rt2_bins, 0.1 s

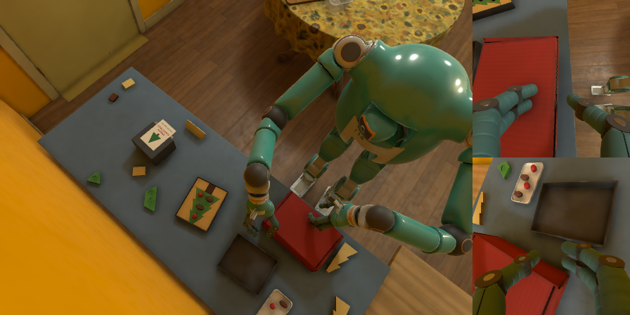R 634 -102 96, 32 46 -83, 38 -87 -33, 28, tips 0 -23 145, 12 22 147, -12 22 147. L 462 2 101, 8 -51 -86, -99 6 -13, 42, tips 0 30 145, 12 -26 146, -12 -34 146. Base. Camera 832 -87 1093, -32 -23 -92, -64 77 3

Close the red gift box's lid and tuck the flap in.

0 122 104 131 120 120 138 198 128 128 128 128 128 128 128 128 128 126 128 127 128 136 128 154 128 128 128 128 128 128 128 127 128 128 128 128
